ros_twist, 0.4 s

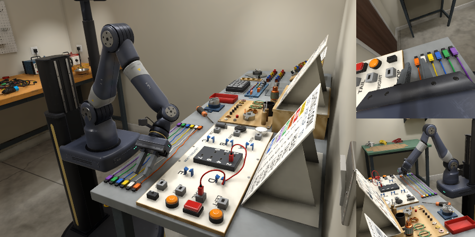R 452 -218 46, -1 -82 -57, -100 1 0, 27. Base. Camera 924 -781 511, -46 81 -37, 88 48 -6

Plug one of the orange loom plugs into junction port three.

twist: {linear: {x: 0.001, y: -0.007, z: -0.033}, angular: {x: 0.00, y: 0.00, z: -0.01}}
gripper: {position: 0.014}
cmd_vel: {linear: {x: 0.000, y: 0.000}, angular: {z: 0.000}}
